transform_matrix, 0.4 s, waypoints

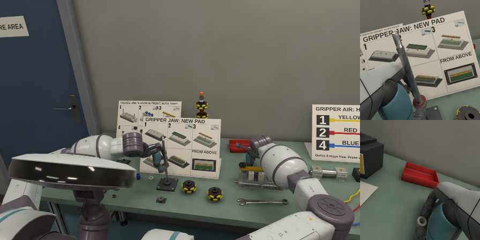R 939 -370 -1, 3 20 -98, 99 -13 1, 11, tips 24 36 133, 26 80 135, 9 54 93. L 732 15 109, 11 -32 -94, -99 -12 -7, 13, tips 24 -34 134, 26 -79 135, 9 -56 79. Base. Camera -213 -333 798, 88 24 -41, 23 -97 -6
right matrix: 0.121 0.992 0.034 0.939 0.971 -0.125 0.203 -0.370 0.206 0.008 -0.979 -0.001; gripper: 0.011; thumb: 0.024 0.036 0.133; index: 0.026 0.080 0.135; middle: 0.009 0.054 0.093
left matrix: 0.092 -0.990 0.107 0.732 -0.941 -0.122 -0.315 0.015 0.325 -0.072 -0.943 0.109; gripper: 0.013; thumb: 0.024 -0.034 0.134; index: 0.026 -0.079 0.135; middle: 0.009 -0.056 0.079
base: 0.000 0.000 0.000

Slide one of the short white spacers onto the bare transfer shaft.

right matrix: 0.119 0.992 0.034 0.939 0.971 -0.124 0.202 -0.370 0.205 0.009 -0.979 -0.001; gripper: 0.005; thumb: 0.024 0.038 0.133; index: 0.026 0.074 0.135; middle: 0.009 0.055 0.093
left matrix: 0.092 -0.990 0.110 0.734 -0.944 -0.122 -0.308 0.015 0.318 -0.075 -0.945 0.030; gripper: 0.000; thumb: 0.025 -0.043 0.130; index: 0.027 -0.070 0.131
base: 0.000 0.001 -0.001
